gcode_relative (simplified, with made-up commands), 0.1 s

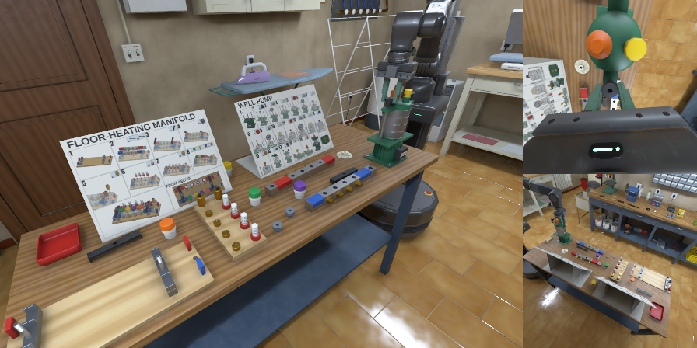R 708 75 1043, 0 0 -100, 0 100 0, 28. Base. Camera 1655 383 1297, -59 -61 -52, -70 71 -4

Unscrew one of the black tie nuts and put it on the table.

G91 G1 X0.0 Y0.0 Z0.0 A0.0 B0.0 C0.0 S40.2
